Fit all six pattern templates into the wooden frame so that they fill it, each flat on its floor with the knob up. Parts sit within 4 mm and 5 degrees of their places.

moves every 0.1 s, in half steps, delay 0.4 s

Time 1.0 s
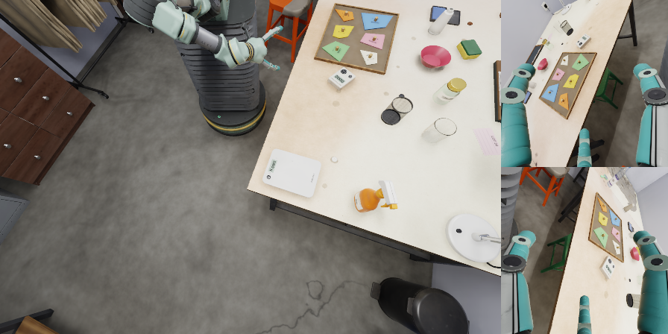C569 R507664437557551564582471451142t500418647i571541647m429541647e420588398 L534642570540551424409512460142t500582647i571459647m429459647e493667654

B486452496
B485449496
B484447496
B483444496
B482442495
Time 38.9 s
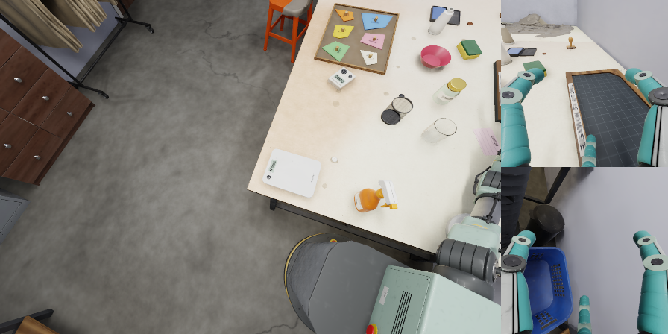C569 R618687082579551533552471420142t500418647i571541647m429541647e523610085 L765690399555522580575445464139t500570646i560465647m413467642e694685294

L458488519499504520500m500483497
L467490514499504518500m500483498
L485500506m500484496
Lm500484495
Lm497490495
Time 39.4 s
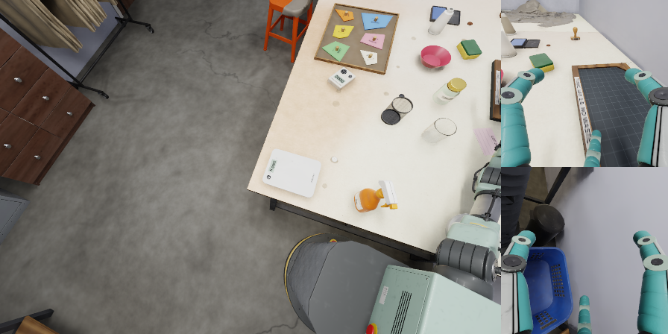C569 R618686082579551533553471420142t500418647i571541647m429541647e523610085 L757690404553531579580449467135t500570646i560465647m419467646e692683297

Lm493496495
Lm492499495
Lm492498495
Lm493497494
Lm493497494
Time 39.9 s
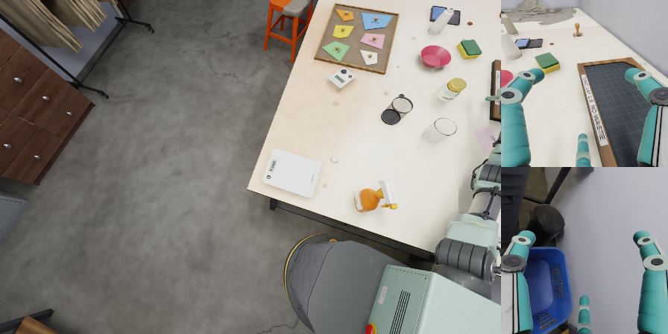C569 R618687082579551533553471420142t500418647i571541647m429541647e523610085 L756690404552534578581453466139t500570646i560465647m420451642e692682298

Lm493496494
L491496499500498504500
L481496501496496512500m494496494
L465498504493492525500
L447498507491488536500m497498497
L429502512488486544500m496498496
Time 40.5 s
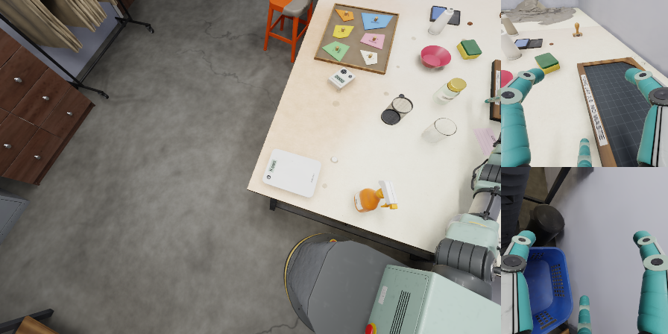C569 R618687082579551533552471420142t500418647i571541647m429541647e523610085 L756690404552534578581453466142t500570646i560465647m412449637e692682298

L415504515487486548500
L413508519489488546500m498499498
L417510519491490541500m498499498
L429512516493494531500
L443510515497496523500
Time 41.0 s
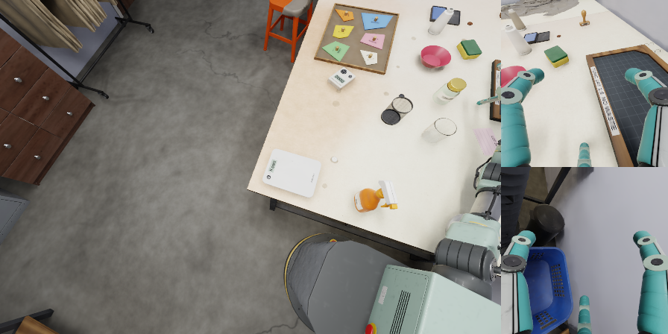C569 R618687082579551533552471420142t500418647i571541647m429541647e523610085 L748691406540547579591468473142t500570646i560465647m408447633e692678299

L455508512497496514500
L462502513
L466498512498496505500
L470498512
L470498512498496501500
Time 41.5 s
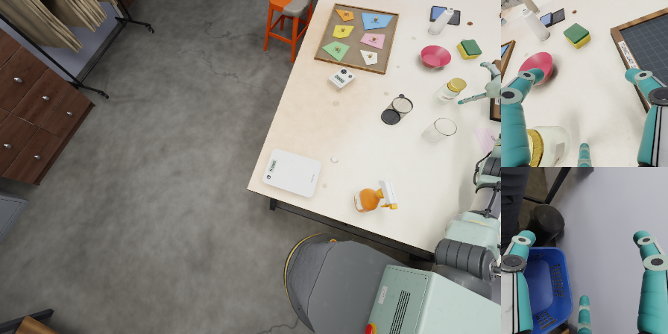C569 R618686082579551533552471420142t500418647i571541647m429541647e523610085 L734694409524558578597489479142t500570646i560465647m408447633e690676302

L469498513498496501500
L466496516m495497494
L460496519498496501500m494496494
L456496520498494501500
L451498522498494501500m495496493
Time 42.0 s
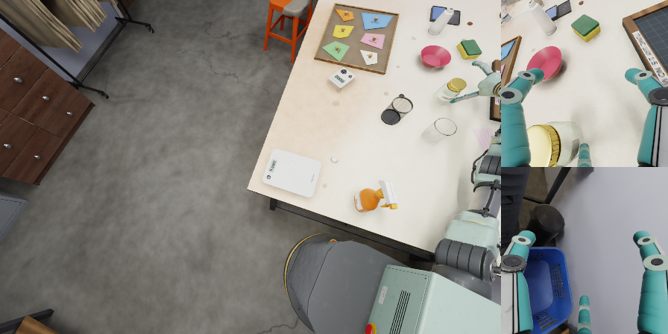C569 R618687082579551533552471420142t500418647i571541647m429541647e523610085 L728695412520559578598492481142t500570646i560465647m408447633e688675303

L449498523498494501500m499498497
L449498523498494501500m502500501
L449496523498494501500m508503507
L448496521500494500500m514507511
L452496520500494500500m517509513
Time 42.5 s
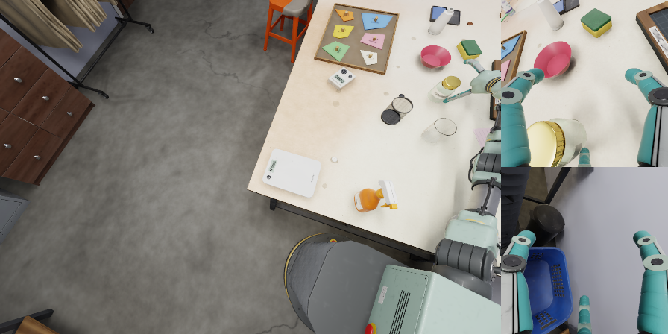C569 R618687082579551533552471420142t500418647i571541647m429541647e523610085 L720695416517561578598492484142t500570646i560465647m403444627e685674306

L454496519500494500500m515510511
L459496517500494500500m509508507
L465496514m499502501
L473496509m492497496
L481496506500498500500m488492492
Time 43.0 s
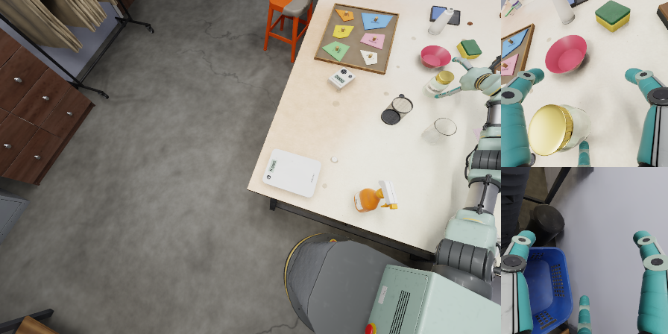C569 R618687082579551533552471420142t500418647i571541647m429541647e523610085 L711695420514561578599492488141t500570646i560465647m417451639e682673309

L490496502m492494493
L501496497500500500500m497497496
L514496492500502500500m500499499
L525494488
L527492487
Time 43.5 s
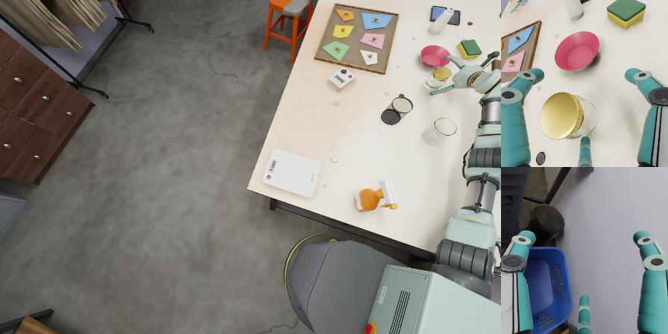C569 R618687082579551533552471420142t500418647i571541647m429541647e523610084 L705695422513561578599492490142t500570646i560465647m412451637e681673310

hold
hold
hold
L499496498
hold
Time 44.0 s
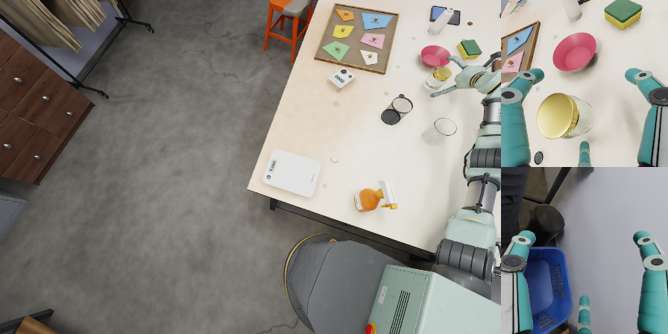C569 R618687082579551533552471420142t500418647i571541647m429541647e523610084 L709695421513561578599492490142t500570646i560465647m411449635e682672309

hold
L512496493503510503500t500497500i494504499m525514511e502516495
L529496486509522507500t500493500i491506499m528516511
L549498478514534514500i490506500
L563500470518542518500t500495500i489506500m515509502
L578502464522548521500i489506500m512507501
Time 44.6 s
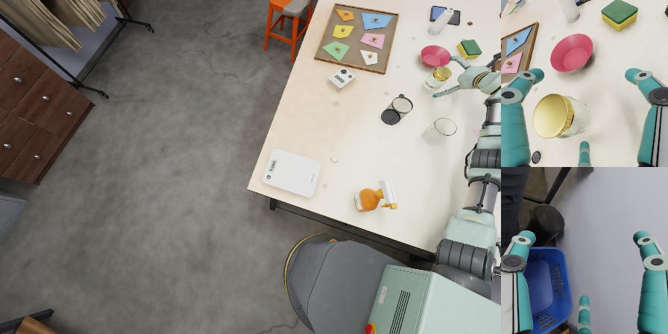C569 R618687082579551533552471420142t500418647i571541647m429541647e523610085 L710695420514561578599492489140t500570646i559466647m416452639e682673309

L589502459525550524500t500497500i490506500m512507500
L597504456528548527500t500496500i495503500m511506500
L599504453529544529500t500493500i496502500m511506500
L601508452532540530500t500491500i498501500m510506500
L599508453530534531500t500490500m505503500
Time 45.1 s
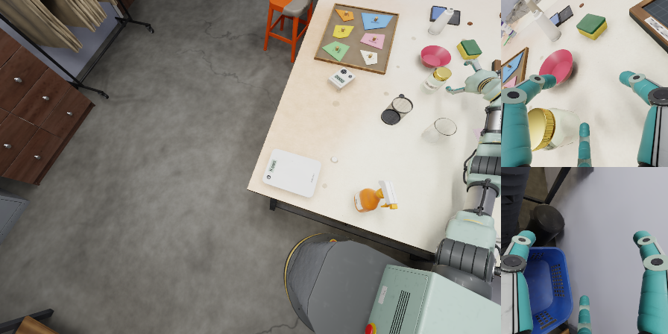C569 R618687082579551533552471420142t500418647i571541647m429541647e523610085 L723695415528554579593506463098t500562646i543475646m447470646e686681304

L598512453531532533500t500490500m504503500
L596516454530528531500t500498500i494503499m507504499
L585520459527524530500t500491499i484510497m518510497
L574522465522520528500t500497500i497502500m503502500
L555524475516516524500t500499500i506497501m495497501
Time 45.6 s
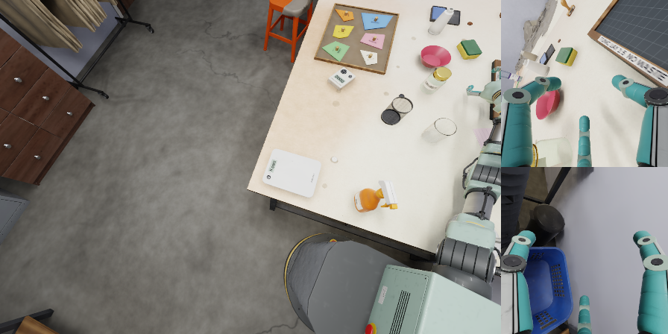C569 R618687082579551533552471420142t500418647i571541647m429541647e523610085 L742697406538545581577533445078t500548646i539477646m459476646e689688298

L538526482512512519500
L520524490
L508522494
L503518497
L499516498
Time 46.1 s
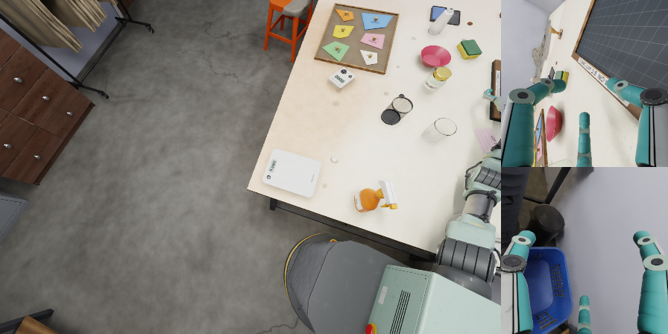C569 R618687082579551533552471420142t500418647i571541647m429541647e523610085 L756701400541541582561554442070t500545646i537479646m463479646e690689297

L497512499
L496506502
L496504502
L496504502
Lt500501501
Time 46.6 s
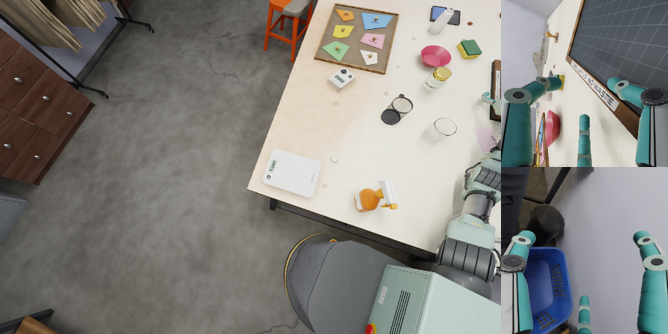C569 R618687082579551533552471420142t500418647i571541647m429541647e523610085 L758705399541540582559556442073t500545646i539478646m462478646e689690297

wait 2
L494504502
L490506502
L486506503499500503500
L484508504498500505500t500501500
L481508506494500507500
